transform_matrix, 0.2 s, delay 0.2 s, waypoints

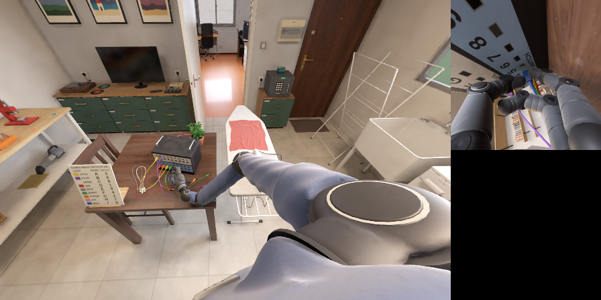R 963 -124 818, 100 1 -7, -7 53 -85, 0, tips 0 -11 166, 15 13 176, -15 -25 119. Base. Camera 128 -50 1736, 61 -39 -69, -54 -84 0
matrix: -0.026 -0.067 0.997 0.963 -0.850 0.527 0.013 -0.124 -0.526 -0.847 -0.071 0.818; gripper: 0.000; thumb: 0.000 -0.011 0.166; index: 0.015 0.013 0.176; middle: -0.015 -0.025 0.119
base: 0.000 0.000 0.000

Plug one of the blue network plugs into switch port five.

matrix: -0.040 -0.089 0.995 0.965 -0.852 0.523 0.013 -0.124 -0.522 -0.848 -0.096 0.818; thumb: 0.000 -0.002 0.160; index: 0.015 -0.002 0.170
